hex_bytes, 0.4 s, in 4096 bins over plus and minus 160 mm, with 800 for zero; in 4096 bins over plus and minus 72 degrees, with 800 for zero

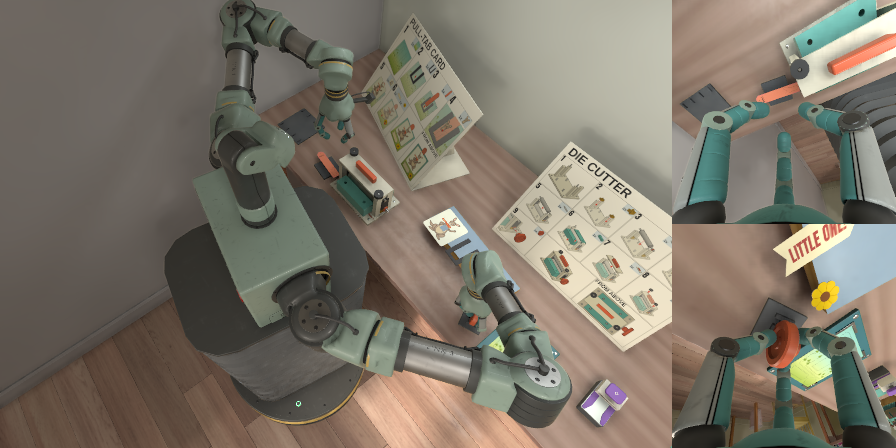R 352 1072 326, 21 97 -12, 84 -24 -49, 25, tips 0 -19 147, 18 10 147, -18 10 147. L -8 928 816, 0 100 0, 65 0 -76, 39, tips 0 27 147, 24 -14 146, -24 -14 147. Base. Camera 1110, -1 87 49, 100 1 0

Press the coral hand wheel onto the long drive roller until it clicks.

8008037FB800800800F5780088D7AA6F7763779908766775800800800800800800B94800800800800800800800800800800800800
